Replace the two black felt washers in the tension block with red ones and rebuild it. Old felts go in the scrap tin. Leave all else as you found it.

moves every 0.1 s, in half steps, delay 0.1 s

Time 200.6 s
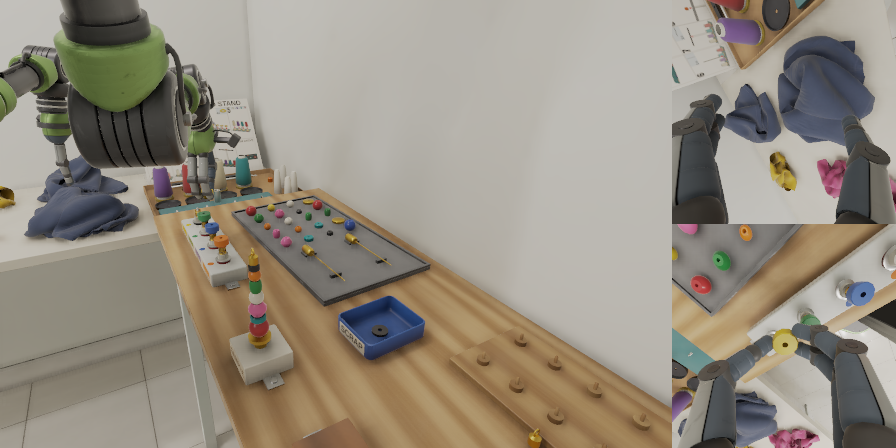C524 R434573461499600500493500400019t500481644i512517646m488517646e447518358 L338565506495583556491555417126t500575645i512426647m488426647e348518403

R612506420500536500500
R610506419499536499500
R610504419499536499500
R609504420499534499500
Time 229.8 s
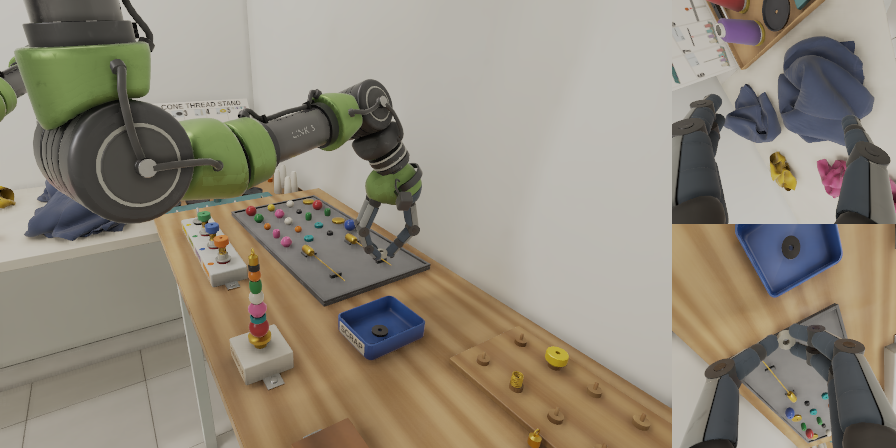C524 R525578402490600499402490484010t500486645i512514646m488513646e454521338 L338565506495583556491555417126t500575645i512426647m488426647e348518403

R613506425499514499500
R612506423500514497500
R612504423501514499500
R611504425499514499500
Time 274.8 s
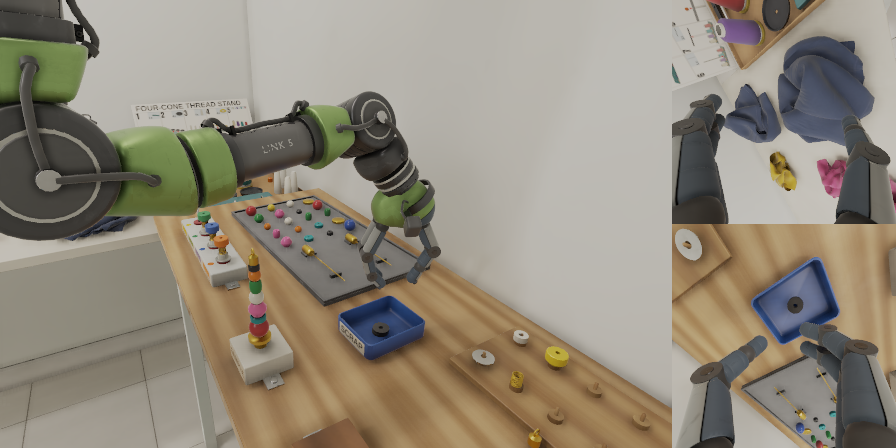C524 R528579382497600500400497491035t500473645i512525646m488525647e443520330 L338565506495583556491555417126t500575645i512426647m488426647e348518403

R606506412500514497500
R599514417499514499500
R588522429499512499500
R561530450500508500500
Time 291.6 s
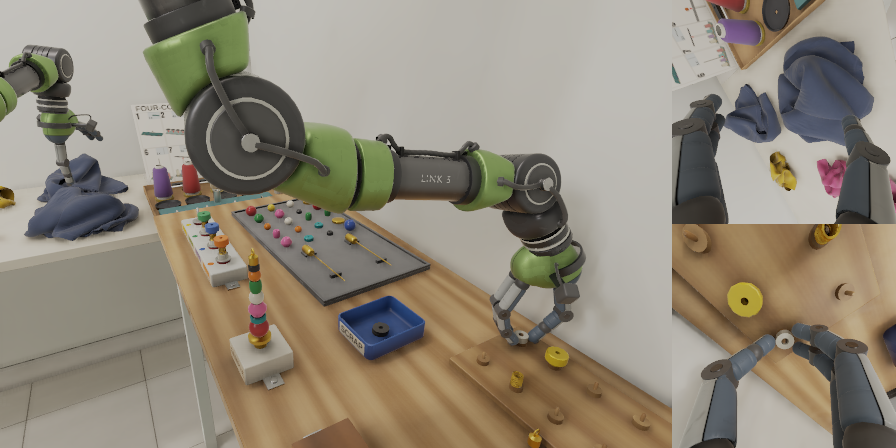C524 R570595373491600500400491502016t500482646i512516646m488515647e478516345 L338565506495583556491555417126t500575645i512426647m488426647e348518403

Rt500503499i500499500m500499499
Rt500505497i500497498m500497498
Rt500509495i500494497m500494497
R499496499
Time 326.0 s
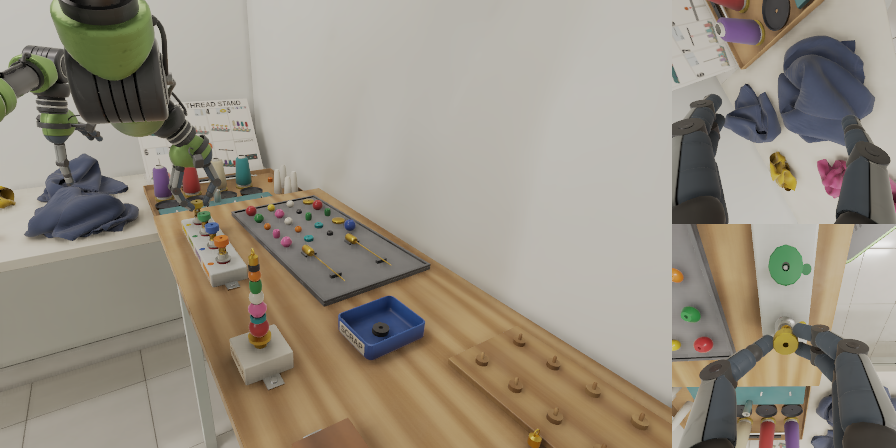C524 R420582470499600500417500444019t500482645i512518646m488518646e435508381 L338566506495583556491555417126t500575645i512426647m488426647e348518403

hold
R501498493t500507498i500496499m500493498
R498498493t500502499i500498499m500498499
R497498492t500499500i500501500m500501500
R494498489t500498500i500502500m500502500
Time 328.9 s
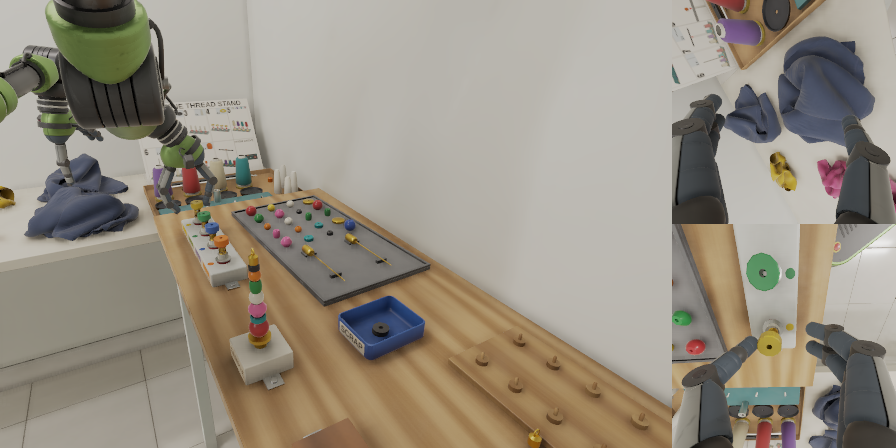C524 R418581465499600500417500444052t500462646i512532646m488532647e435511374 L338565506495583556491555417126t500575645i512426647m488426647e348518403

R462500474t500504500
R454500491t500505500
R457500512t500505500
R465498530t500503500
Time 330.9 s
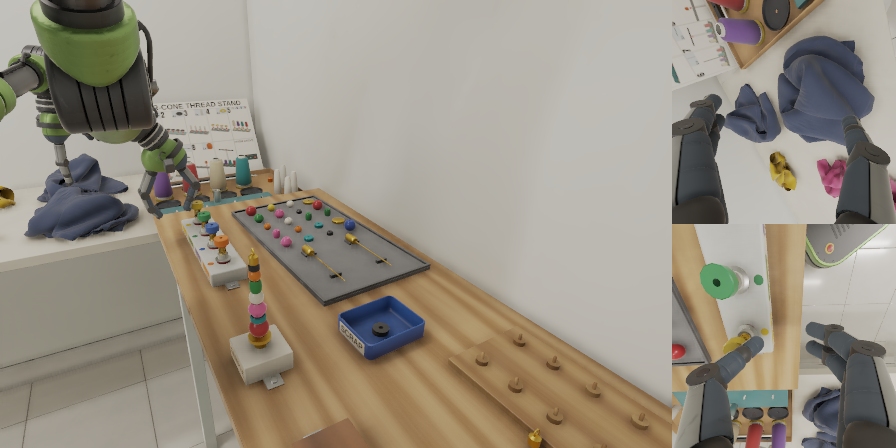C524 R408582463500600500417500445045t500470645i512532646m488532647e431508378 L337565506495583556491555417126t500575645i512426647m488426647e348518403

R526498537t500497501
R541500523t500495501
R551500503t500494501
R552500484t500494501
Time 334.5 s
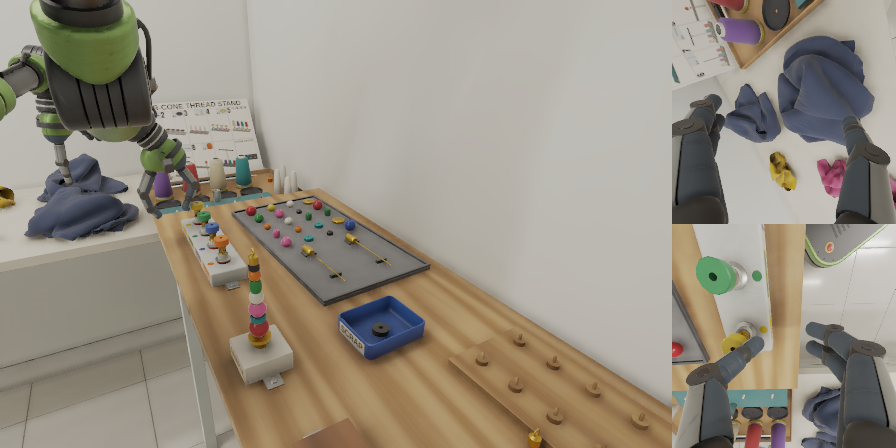C524 R408582464500600500417500445045t500470645i512532646m488532647e430507379 L337565506495583556491555417126t500575645i512426647m488426647e348518403

R509498538t500497501
R518500527t500496501
R538498518t500498500
R557498505
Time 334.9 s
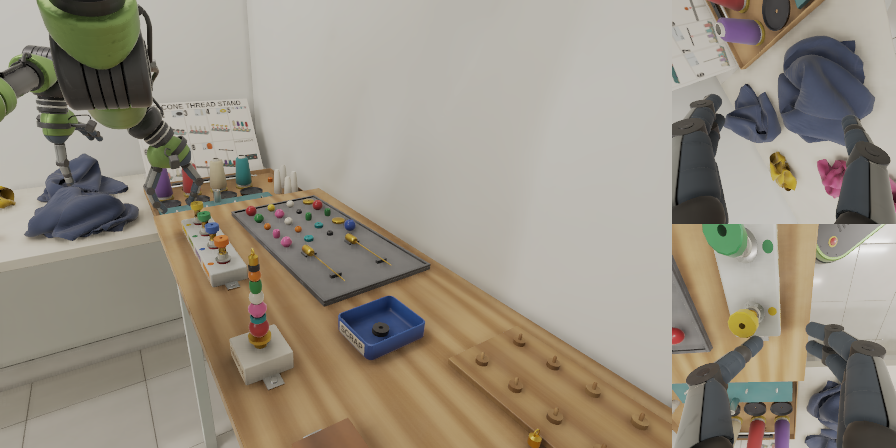C524 R410582471500600500417500444048t500467646i512532646m488532647e430504385 L338565506495583556491555417126t500575645i512426647m488426647e348518403

R566500489
R553500483
R532500486
hold
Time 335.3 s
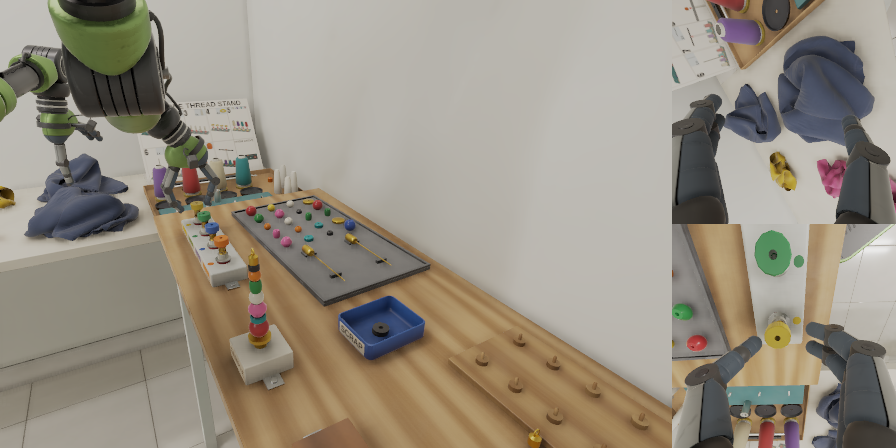C524 R419582470499600500417499444048t500467645i512532646m488532647e435508381 L338565506495583556491555417126t500575645i512426647m488426647e348518403

hold
hold
R501498499
R501498499500480500500t500505500i500495500m500494500
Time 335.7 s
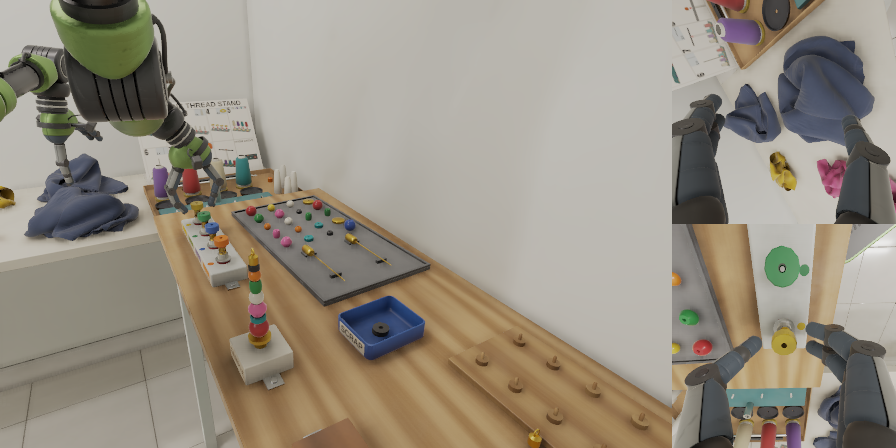C524 R420583470500600500417500444048t500467645i512532646m488532647e435508381 L338565506495583556491555417126t500575645i512426647m488426647e348518403

R501498499500442500500
R500500497500406500500t500505500m500494500
R501500496500388500500t500505500i500496500m500495500
R500498497503384500500t500505500i500496500
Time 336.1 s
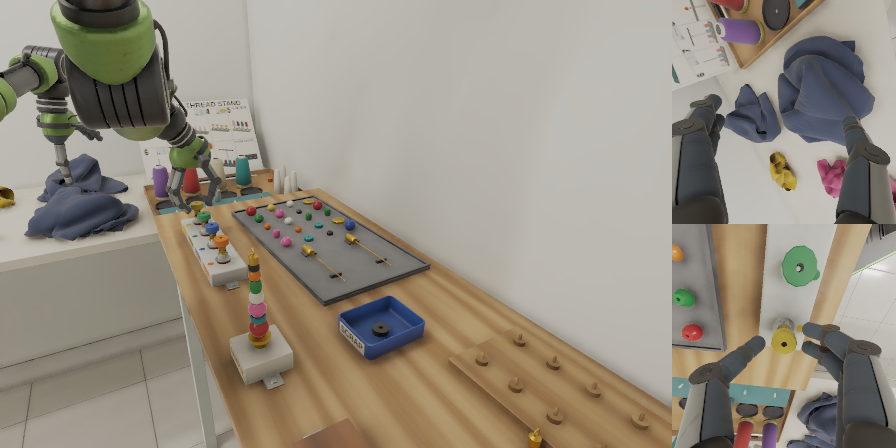C524 R420583470500600499442499418038t500472645i512527646m488526647e438511374 L338565506495583556491555417126t500575645i512426647m488426647e348518403

R501496499503382500500t500501500i500500501m500499500
R503496500504404501500t500505499i500496500m500495499
R504498501504442501500t500502500i500498500m500499500
R503498500501476501500t500504499i500496499m500496499
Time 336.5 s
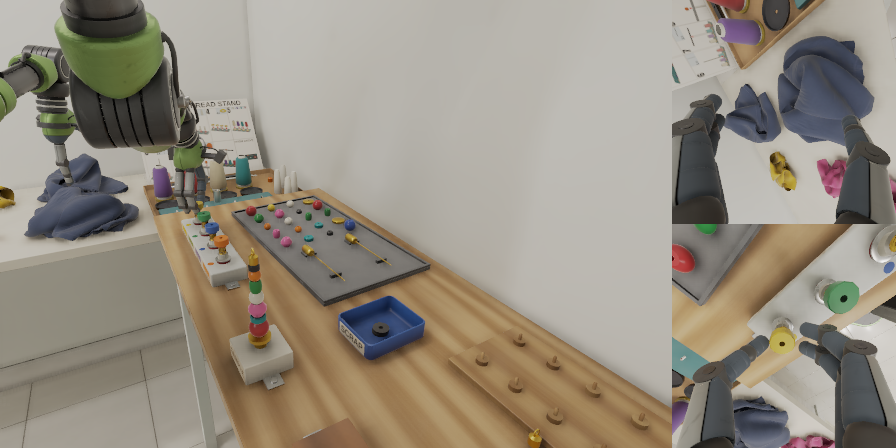C524 R420582470500600500502500400030t500476645i512524647m488522647e442514370 L338565506495583556491555417126t500575645i512426647m488426647e348518403

Rt500500501i500499500m500501500
R500498497
hold
Rt500505500i500495500m500496500
hold
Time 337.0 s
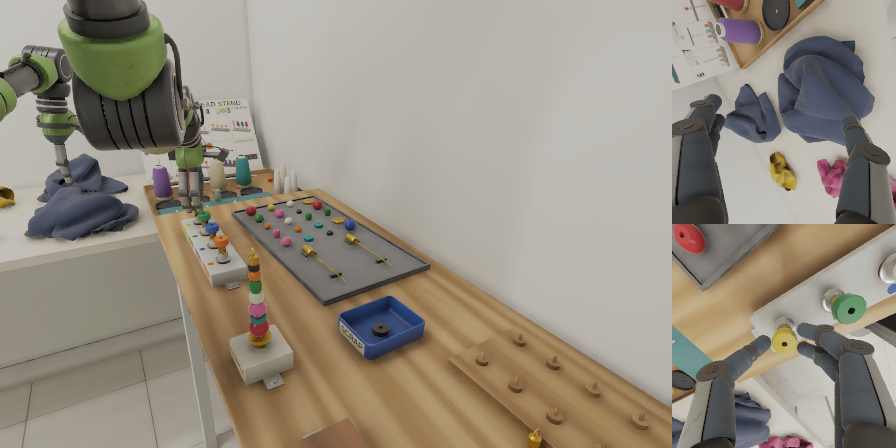C524 R420583470499600500508500400028t500477646i512522647m488522646e443514370 L338565506495583556491555417126t500575645i512426647m488426647e348518403

Ri500495500
Rt500504498i500499499m500500499
R501498496500522500500t500507497i500497499m500497499
R503500494500560500500t500510496i500495498m500495498
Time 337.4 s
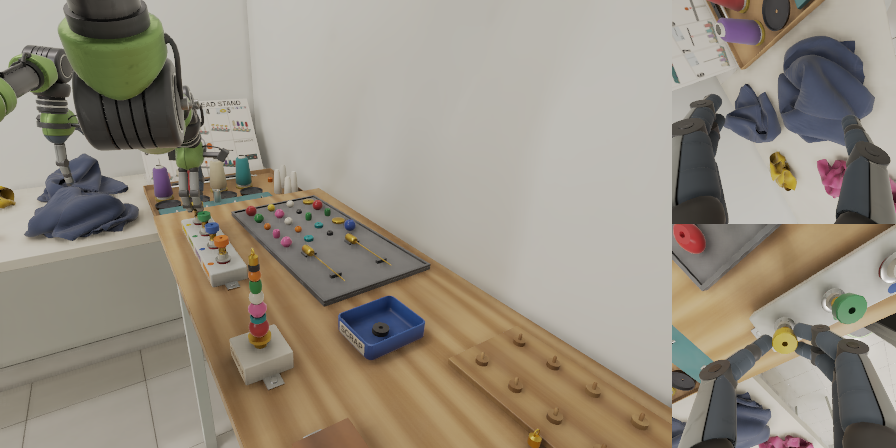C524 R420583470499600500508500400022t500480646i512519646m488519646e443514370 L338565506495583556491555417126t500575645i512426647m488426647e348518403

R503498494500594500500t500512496i500493498m500493498
R503498494499616499500
R503498494499624499500t500512495i500494498
R503498494500628497500
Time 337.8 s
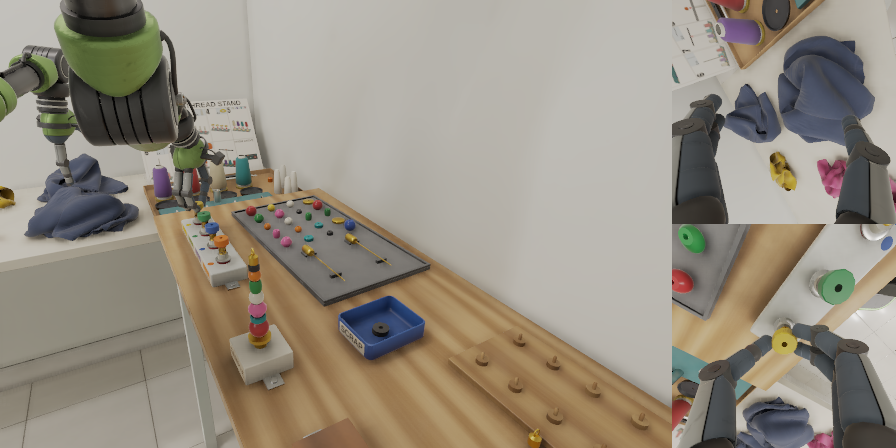C524 R420583470499600499455499410020t500480645i512517646m488517646e438511375 L338566506495583556491555417126t500575645i512426647m488426647e348518403

R503498494501628499500
R501498493500626497500
R501498493499626499500
R501496493499626499500
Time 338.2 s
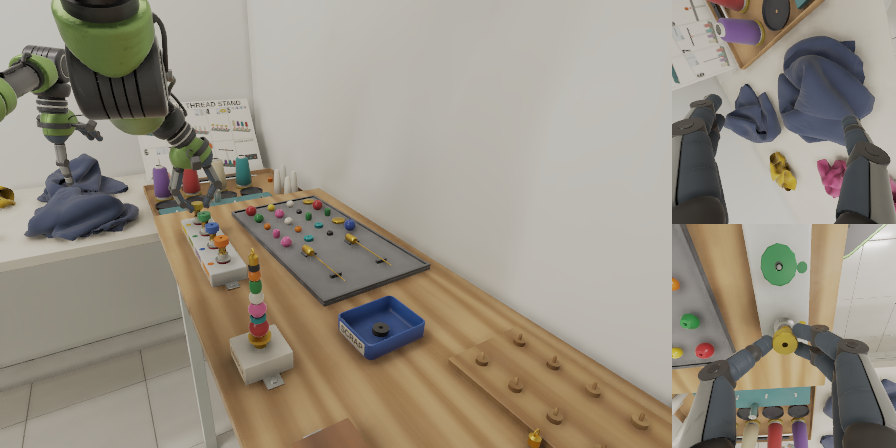C524 R420583470499600500406499465020t500481645i512517646m488517646e432503387 L338565506495583556491555417126t500575645i512426647m488426647e348518403

R501496493499608499500
R501496493499568499500
R501496493499532499500
hold
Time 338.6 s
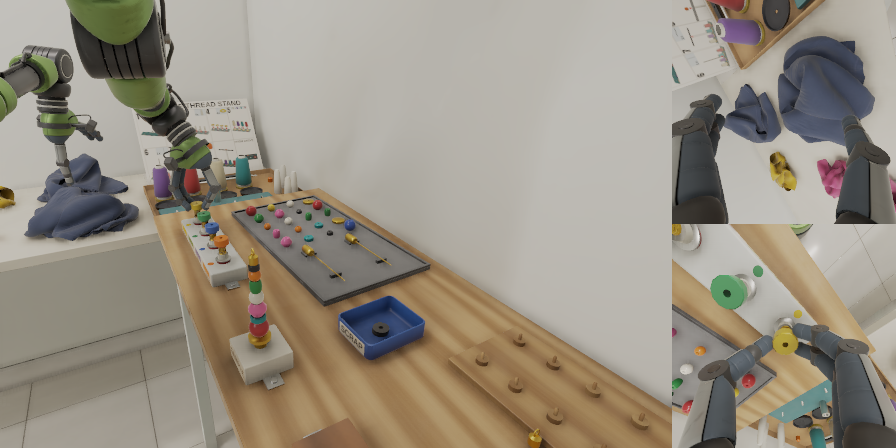C524 R420583470499600501402499521020t500481644i512518646m488517646e430495397 L338566506495583556491555417126t500575645i512426647m488426647e348518403

hold
hold
Rt500506499i500496499m500496499
Rt500501500i500499500m500499500
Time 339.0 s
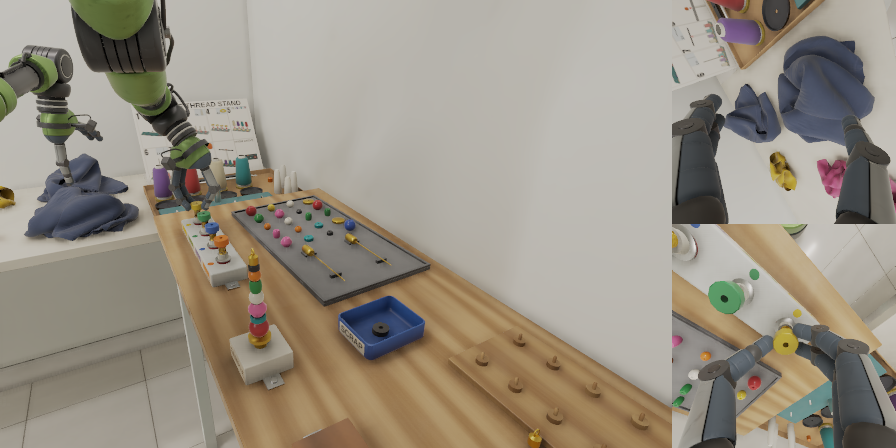C524 R420583470500600500403500523021t500480645i512518646m488518646e430494398 L338565506495583556491555417126t500575645i512426647m488426647e348518403

Rt500499500i500501500m500501500
Rt500498500i500502500m500502500
R501498496
hold
R501498499500480500500
R501498499500440500500
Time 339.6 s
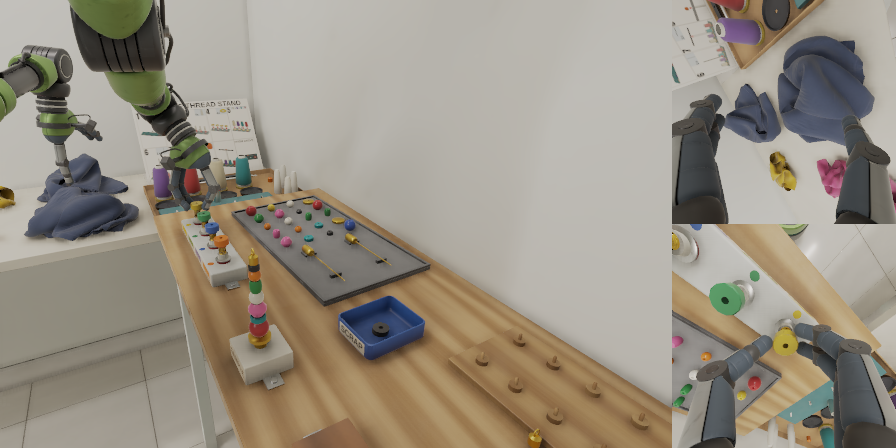C524 R420583470500600500403500523025t500479645i512520646m488520646e430495397 L338565506495583556491555417126t500575645i512426647m488426647e348518403

R500498497500404500500
R500498497501382501500
R503496497503376500500
R503498497503376500500t500501499
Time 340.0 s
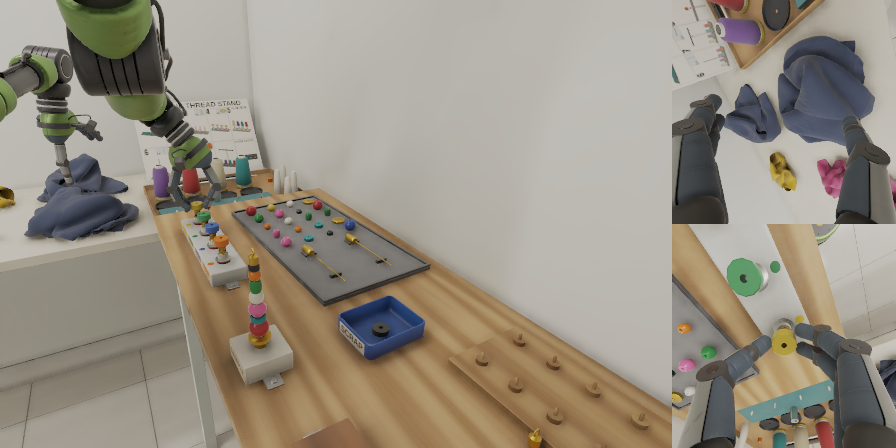C524 R420583470499600499405499468025t500478645i512520646m488520646e433505384 L338565506495583556491555417126t500575645i512426647m488426647e348518403

R501498499503376500500
R501500499501376499500t500502499
R500498500503376500500
R500498497503378500500
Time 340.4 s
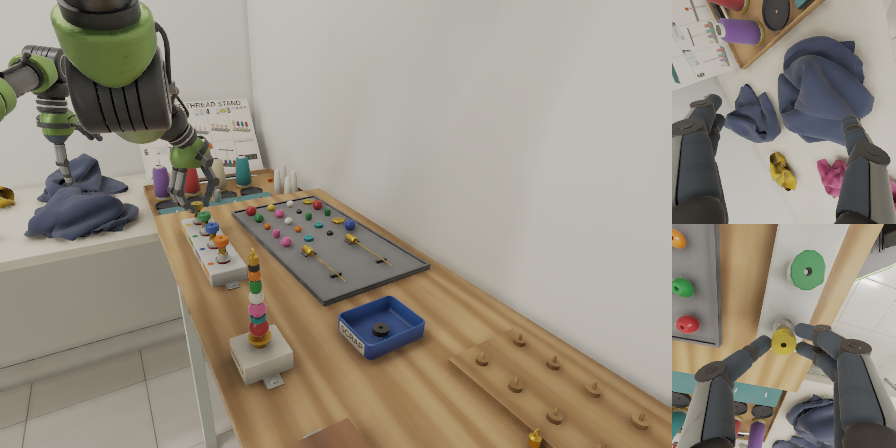C524 R420583470500600499453499412025t500478645i512520646m488520646e439512373 L338565506495583556491555417126t500575645i512426647m488426647e348518403

R501498499503394500500
R501498499503432500500
Rt500502499
hold
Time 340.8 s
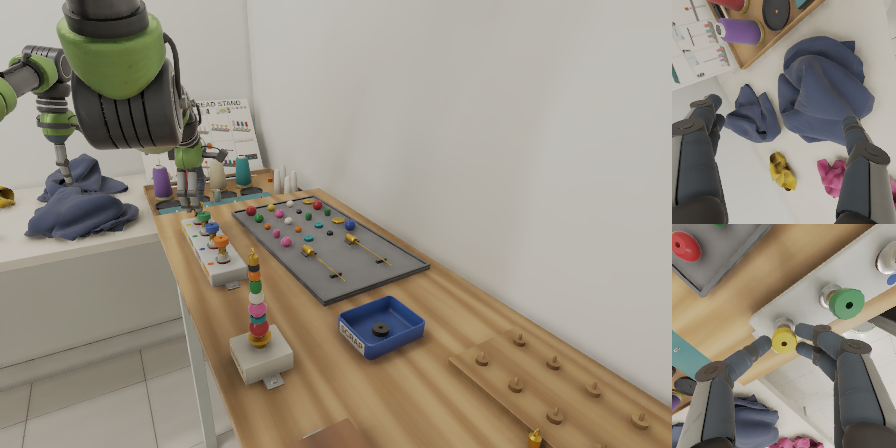C524 R420583470500600500507500400025t500479644i512520646m488520646e442514370 L338565506495583556491555417126t500575645i512426647m488426647e348518403

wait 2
Rt500501500
hold
R503498494
hold
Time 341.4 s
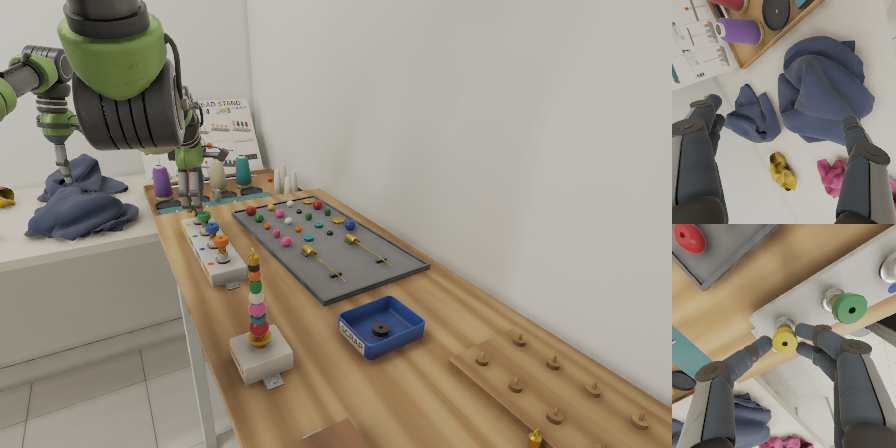C524 R420583470500600500508500400024t500479644i512520646m488520646e443514370 L338565506495583556491555417126t500575645i512426647m488426647e348518403

Rt500501500
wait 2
Rt500498501
Rt500502500i500498500m500499500
Rt500506499i500495499m500495499
Rt500511496i500491497m500492497
Rt500511496m500492498
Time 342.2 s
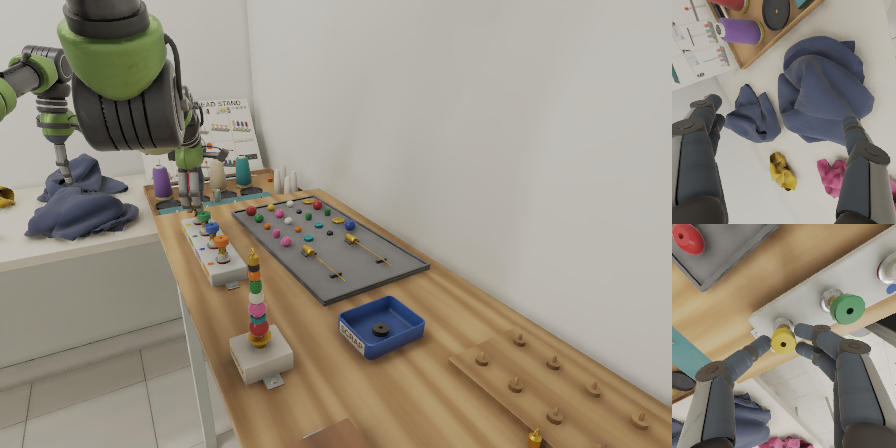C524 R420583470500600500508500400022t500479645i512518646m488518646e443514369 L338565506495583556491555417126t500575645i512426647m488426647e348518403

Rt500512496i500492498m500493498
R501498496500514500500i500493498
R500498494500548500500
R500498494500584500500
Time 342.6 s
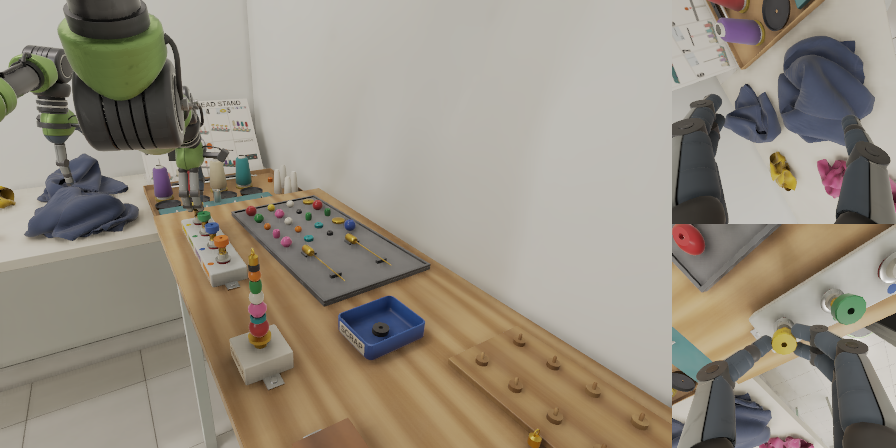C524 R420583470500600500504500400020t500480644i512516645m488516645e442514370 L338565506495583556491555417126t500575645i512426647m488426647e348518403

R501498496500610500500
R501498496500622500500
R503498494500626500500
R503498494501626499500
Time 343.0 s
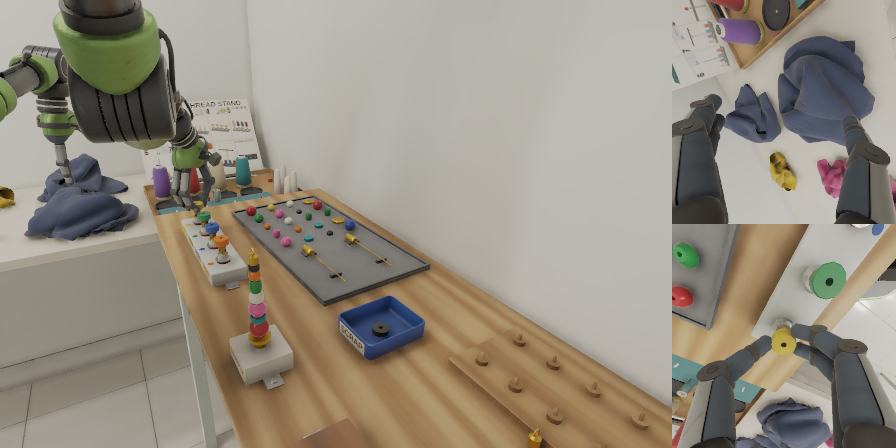C524 R420583470499600499444499417019t500480645i512516645m488516645e437511376 L338565506495583556491555417126t500575645i512426647m488426647e348518403

R503498494500626497500
R503498494499626499500
R503498494499628499500
R503498494499618499500
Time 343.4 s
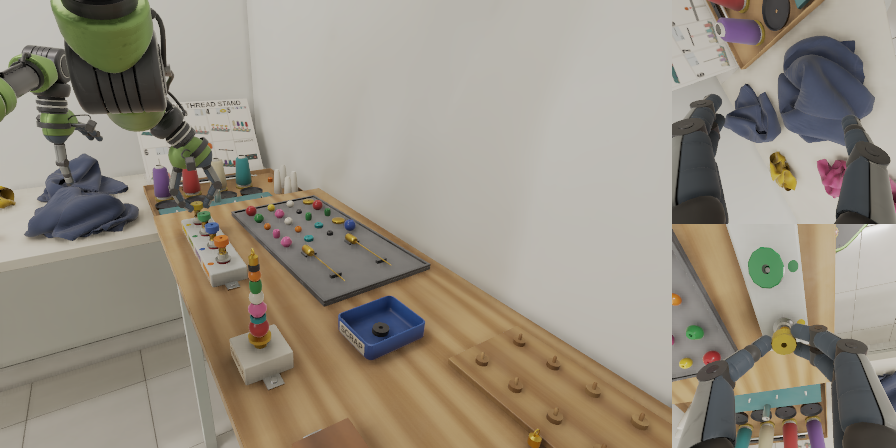C524 R420583470499600501402499478019t500480644i512516645m488517645e432502389 L338565506495583556491555417126t500575645i512426647m488426647e348518403

R504496493499580499500
R504496493499540499500
hold
Rt500509497m500490497
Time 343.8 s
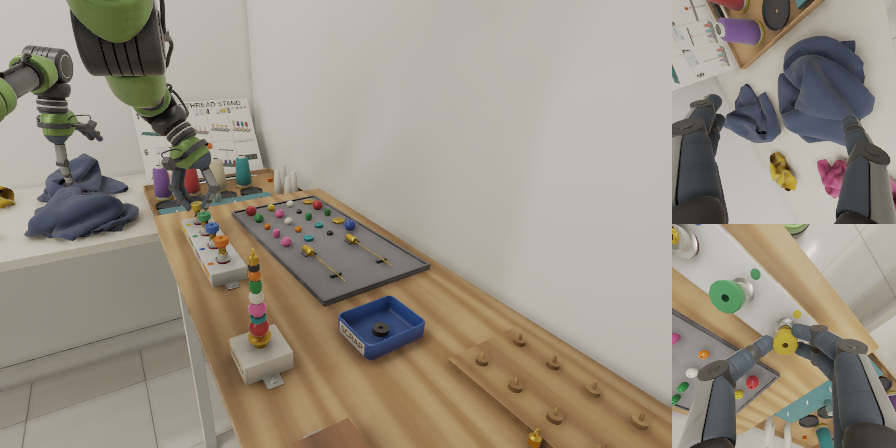C524 R420583470500600500403500523019t500481644i512516646m488518646e430495397 L338566506495583556491555417126t500575645i512426647m488426647e348518403

hold
R501498496t500506498i500495499m500493498
Rt500502499i500498499m500498499
R501500496t500499500i500501500m500501500
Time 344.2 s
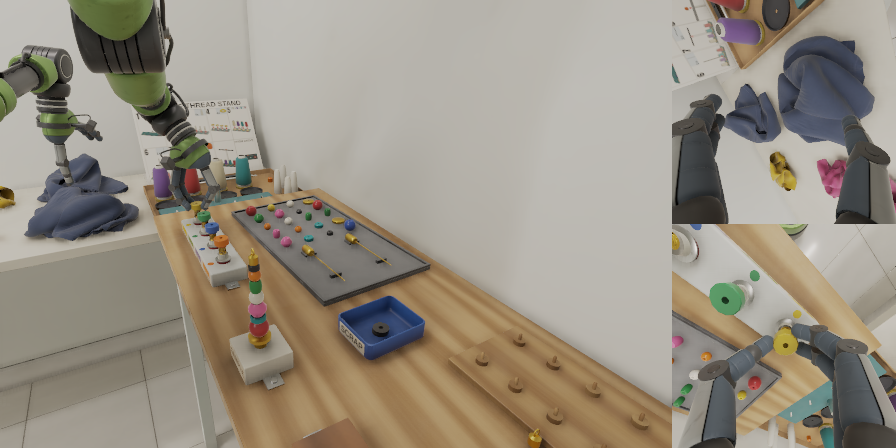C524 R420583470500600500403500523020t500481644i512517646m488519646e430495397 L338565506495583556491555417126t500575645i512426647m488426647e348518403

Rt500498500i500502500m500502500
R501496496t500497500i500503500m500503500
R500488497t500495500i500506500m500504500
R501478499t500487500i500515500m500514500
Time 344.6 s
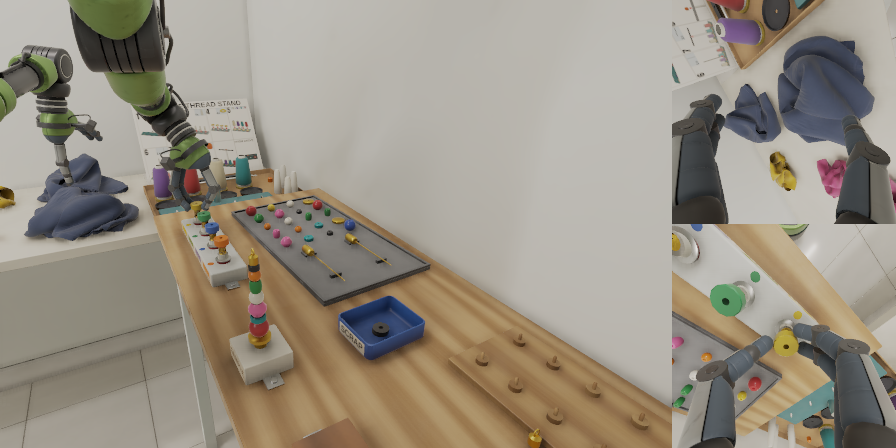C524 R420583469500600500403500523025t500478644i512519646m488522646e430495397 L338565506495583556491555417126t500575645i512426647m488426647e348518403

R501464499t500479501i500522501m500521501
R500452497500498500500i500519501
R495448493500494500500i500512500
R487454488500486500500
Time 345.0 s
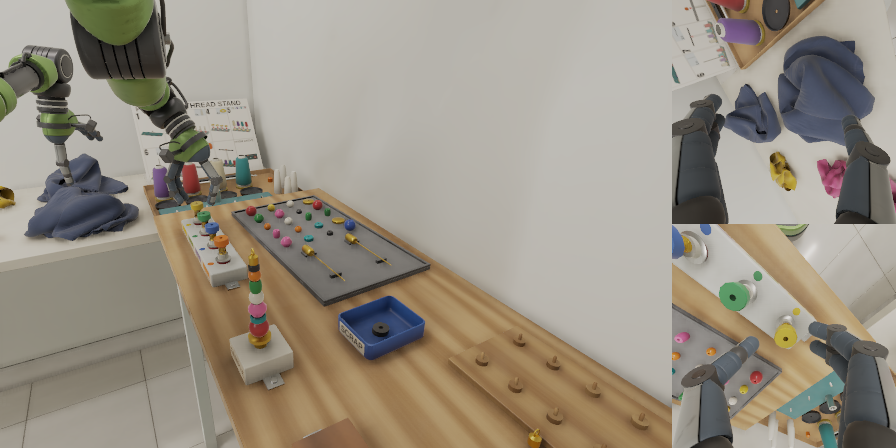C524 R420576470500600500403500523064t500459645i512540647m488541647e431498394 L338565506495583556491555417126t500575645i512426647m488426647e348518403

R479464484500478500500t500498500
R472472480500472500500
R469478478500468500500
R468484476500466500500
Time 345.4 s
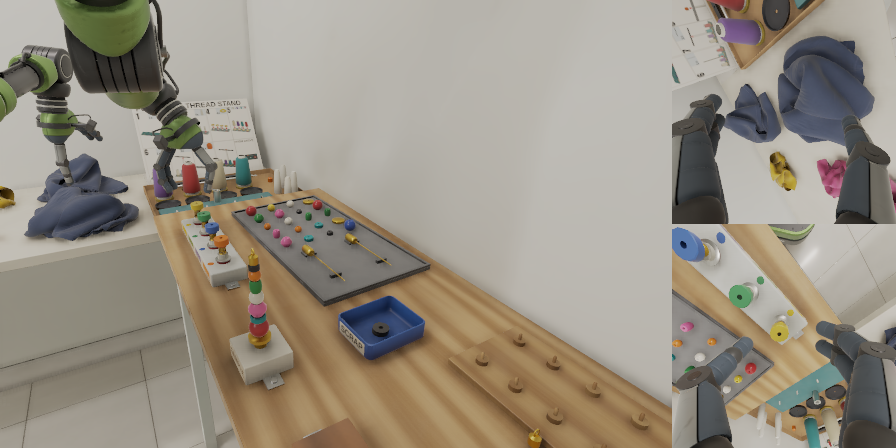C524 R416570467500600500400500510070t500456645i512543646m488543647e430502388 L338565506495583556491555417126t500575645i512426647m488426647e348518403

R466486478500464500500
R466488478500464500500
R465486476501466501500
R466488475500466500500
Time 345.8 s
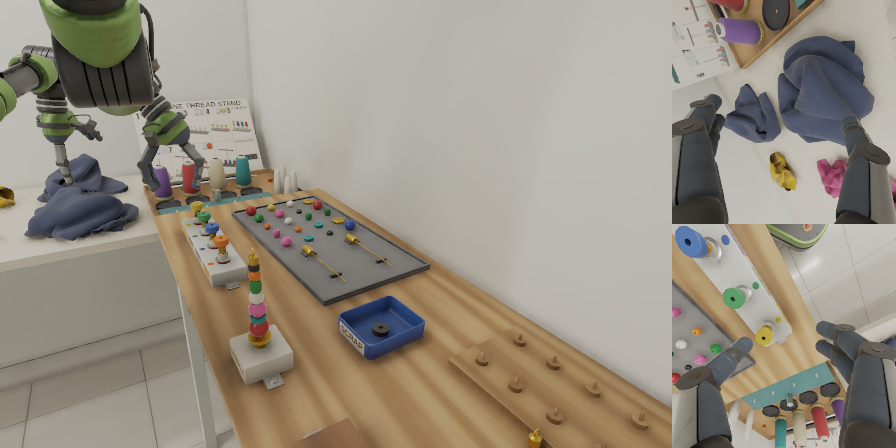C524 R410568464500600500401500488070t500456645i512543646m488543647e429505383 L338565506495583556491555417126t500575645i512426647m488426647e348518403

R466486478500466500500
R468488476500466500500
R466488478501464501500
R466488475501464501500
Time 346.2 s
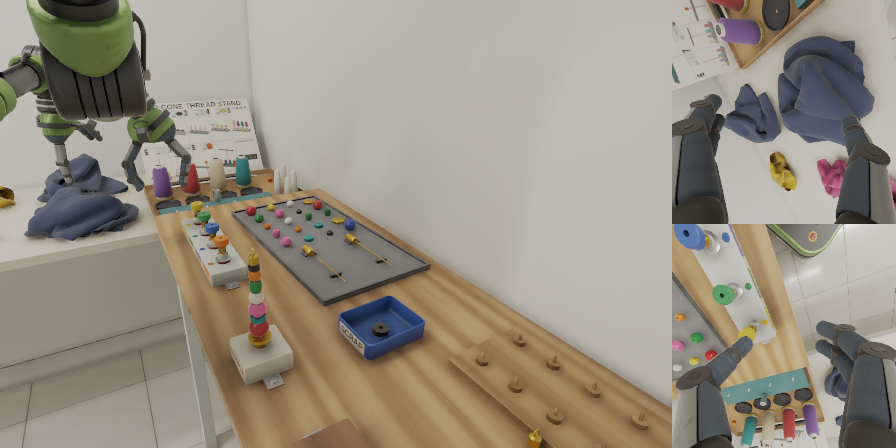C524 R404566460500600500405500468070t500456645i512543646m488543647e428508377 L338565506495583556491555417126t500575645i512426647m488426647e348518403

R466488478500466500500
R469488478500470500500
R475490483500476500500
R484492488500482500500
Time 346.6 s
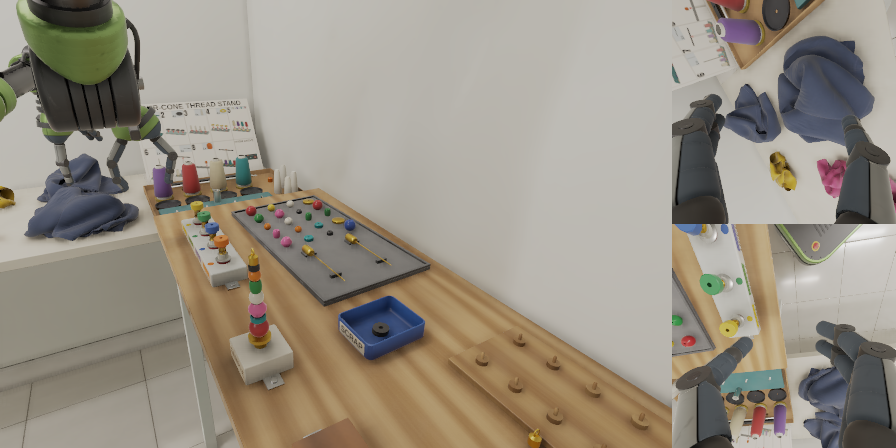C524 R398564457500600500414500450070t500456645i512543646m488543647e428510373 L338565506495583556491555417126t500575645i512426647m488426647e348518403

R493496493
hold
hold
hold
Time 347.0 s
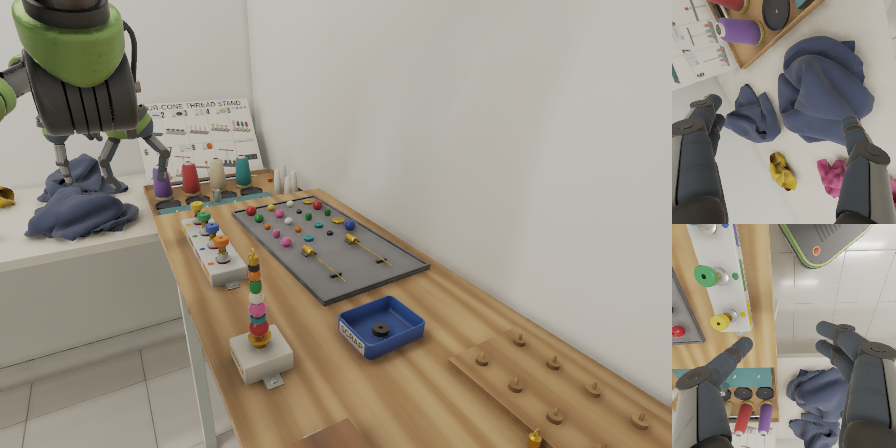C524 R397564456500600500417500445070t500456645i512543646m488543647e428510373 L338565506495583556491555417126t500575645i512426647m488426647e348518403

hold
hold
hold
hold
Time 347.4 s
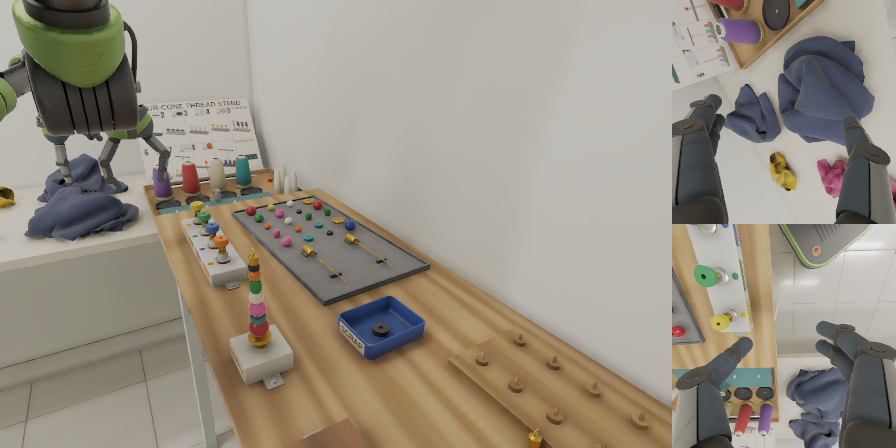C524 R397564456500600500417500445070t500456645i512543646m488543647e428510373 L338565506495583556491555417126t500575645i512426647m488426647e348518403

hold
hold
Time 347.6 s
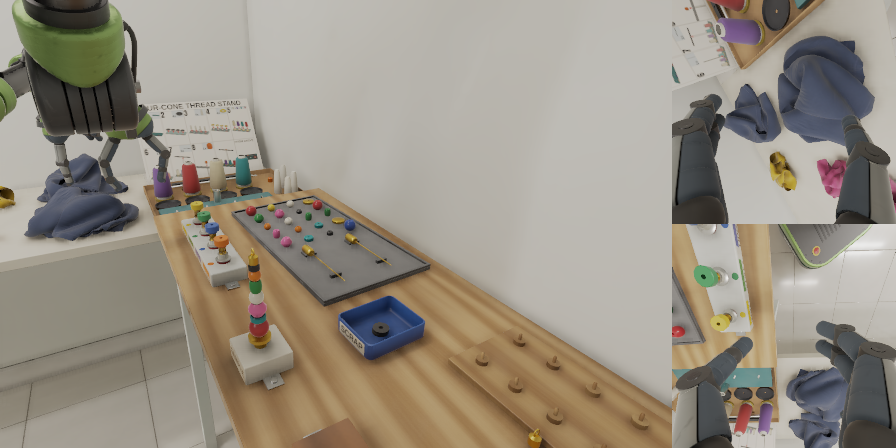C524 R397564456500600500417500445070t500456645i512543646m488543647e428510373 L338565506495583556491555417126t500575645i512426647m488426647e348518403

R500498497
done
